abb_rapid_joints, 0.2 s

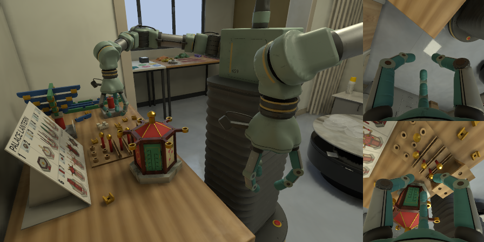R joints 103 47 -111 87 -109 95 9, 547 -320 204, 0 0 -100, -100 0 0, 44, tips 0 -30 146, 26 15 146, -26 15 147. L joints 118 49 -127 92 -99 89 -116, 520 345 241, 0 0 -100, -58 -82 0, 40, tips 0 28 146, 24 -14 146, -24 -14 146. Torso joints 375. Base. Camera 866 497 532, -58 -70 -41, -76 65 -2
T_ROB_R: MoveAbsJ [103.3,46.6,-111.3,86.7,-108.6,94.6,9.3], vmax, fine, tool0;
T_ROB_R: g_MoveTo 44.5;
T_ROB_R: Set_thumb [0.0,-30.1,146.3];
T_ROB_R: Set_index [26.4,15.4,146.2];
T_ROB_R: Set_middle [-26.0,15.0,146.6];
T_ROB_L: MoveAbsJ [117.8,49.0,-126.8,92.4,-98.6,89.1,-116.1], vmax, fine, tool0;
T_ROB_L: g_MoveTo 39.5;
T_ROB_L: Set_thumb [0.0,28.0,146.4];
T_ROB_L: Set_index [23.9,-14.4,146.3];
T_ROB_L: Set_middle [-23.7,-13.7,146.0];
Set_torso [374.6];
Set_base [0.0,0.0,0.0];

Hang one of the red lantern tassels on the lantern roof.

T_ROB_R: MoveAbsJ [97.2,46.6,-111.5,86.0,-109.7,88.2,4.5], vmax, fine, tool0;
T_ROB_R: g_MoveTo 44.6;
T_ROB_R: Set_thumb [0.0,-30.3,146.3];
T_ROB_R: Set_index [26.6,15.6,146.2];
T_ROB_R: Set_middle [-26.1,14.9,146.6];
T_ROB_L: MoveAbsJ [117.9,49.1,-126.8,92.5,-98.7,89.1,-116.1], vmax, fine, tool0;
T_ROB_L: g_MoveTo 39.9;
T_ROB_L: Set_thumb [0.0,28.1,146.4];
T_ROB_L: Set_index [24.7,-14.7,146.3];
T_ROB_L: Set_middle [-23.8,-14.0,145.8];
Set_base [0.1,0.0,0.0];
